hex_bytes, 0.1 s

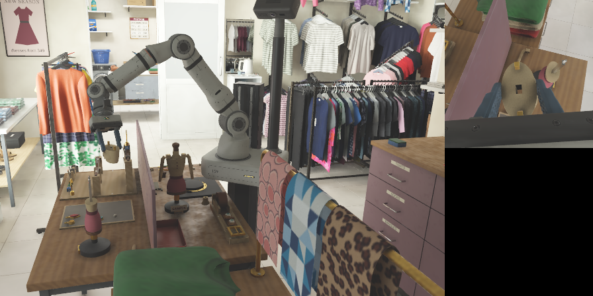R -405 424 1391, 31 82 -49, -82 -3 -57, 51. Base. Camera 786, 1 29 96, 100 -2 0

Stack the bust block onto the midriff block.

8378798447B18238BBA02800800800
